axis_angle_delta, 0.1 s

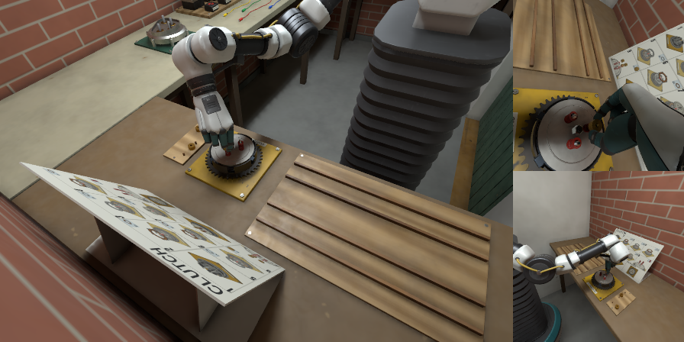R 551 -366 86, 0 0 -100, 57 82 -1, 6, tips 13 31 124, 16 60 125, 6 44 67, -10 40 59, -21 40 54. Base. Camera 917 -18 558, -53 -38 -76, -52 85 -6

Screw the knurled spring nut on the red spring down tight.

position: 0.0 0.1 0.0; rotation: 0.00 0.00 -1.00 26.0; gripper: 0.0; thumb: 0.5 1.0 -0.2; index: 0.1 -0.8 -0.2; middle: 0.0 0.0 -0.3; ring: 0.0 0.1 -0.2; little: 0.0 0.1 -0.2
base: 0.0 0.0 0.0
